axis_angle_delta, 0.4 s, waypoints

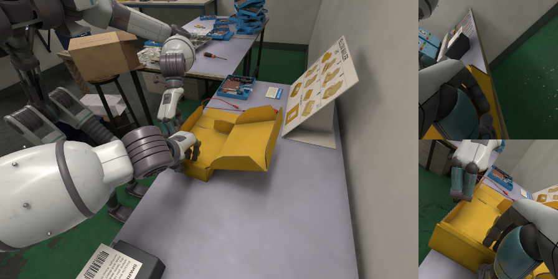R 647 -87 55, -1 12 -99, 6 99 12, 32, tips 21 34 153, 30 86 155, 6 88 155. L 548 42 42, 25 -2 -97, -8 100 -4, 0, tips 24 -45 133, 27 -71 135, 8 -54 93. Base. Camera 878 -413 533, -29 66 -70, 93 36 -5

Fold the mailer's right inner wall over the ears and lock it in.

right position: 0.0 -0.1 1.3; rotation: 1.00 -0.07 0.01 12.9; gripper: 3.4; thumb: 0.0 -0.4 0.0; index: 0.0 -0.1 -0.1; middle: 0.1 -0.3 -0.1
left position: -0.2 0.1 -0.2; rotation: 0.82 0.49 0.29 0.7; thumb: 0.0 0.0 0.0; index: -0.1 -0.1 0.1; middle: 0.0 0.1 0.0
base: 0.0 0.0 0.0
